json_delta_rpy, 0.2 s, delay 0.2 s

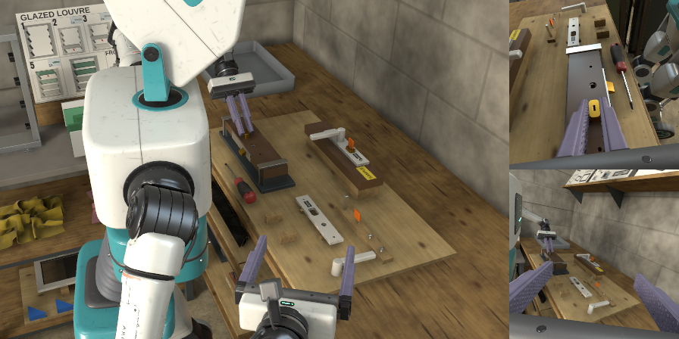R 266 -305 311, 42 90 -7, 91 -42 5, 128. L 310 454 96, 15 -76 -63, -98 -19 0, 17. Base. Camera 48 -974 933, 16 81 -56, 98 -20 0

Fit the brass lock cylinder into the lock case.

{"left": {"grip": 0.22}}
